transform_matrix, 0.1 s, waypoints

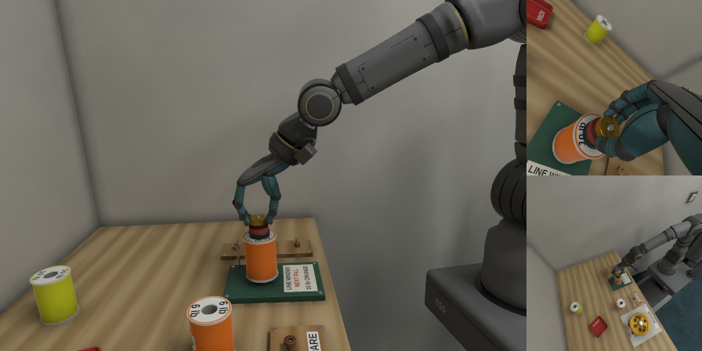R 468 -124 130, -1 1 -100, 92 -40 -1, 23, tips 12 23 104, 20 58 105, 5 59 105. Base. Camera 520 452 366, -11 -96 -27, -99 13 -6
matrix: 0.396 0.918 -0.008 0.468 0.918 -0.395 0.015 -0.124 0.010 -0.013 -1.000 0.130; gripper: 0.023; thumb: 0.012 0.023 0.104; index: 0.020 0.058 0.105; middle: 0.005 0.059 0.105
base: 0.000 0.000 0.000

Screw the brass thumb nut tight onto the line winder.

matrix: 0.872 0.489 -0.006 0.470 0.489 -0.872 0.000 -0.125 -0.005 -0.002 -1.000 0.130; gripper: 0.008; thumb: 0.014 0.035 0.101; index: 0.019 0.049 0.103; middle: 0.005 0.050 0.103
